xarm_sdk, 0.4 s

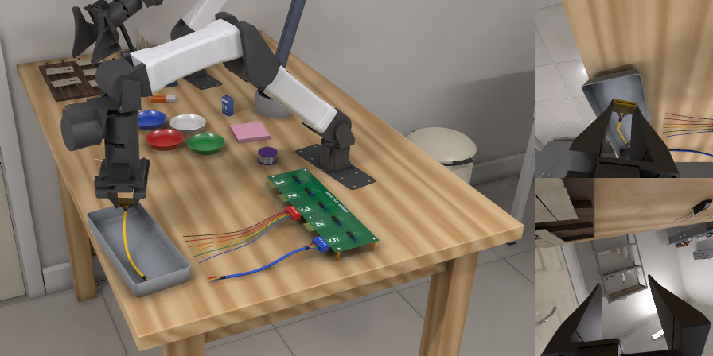R 356 -304 111, 91 23 -34, -22 97 6, 75. L 525 271 56, 7 4 -100, -86 50 -4, 31. Camera 963 1331 767, -50 -70 -51, -82 57 1
right.set_servo_cartesian([356.1, -303.6, 111.3, 170.8, 69.6, -175.9])
right.set_gripper_position(850)
left.set_servo_cartesian([524.6, 271.5, 55.6, -177.4, 4.1, -119.9])
left.set_gripper_position(355)

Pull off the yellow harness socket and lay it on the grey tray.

right.set_servo_cartesian([356.1, -303.5, 111.3, 170.8, 69.6, -175.9])
left.set_servo_cartesian([533.7, 264.1, 18.8, -178.4, 1.6, -120.0])
left.set_gripper_position(242)
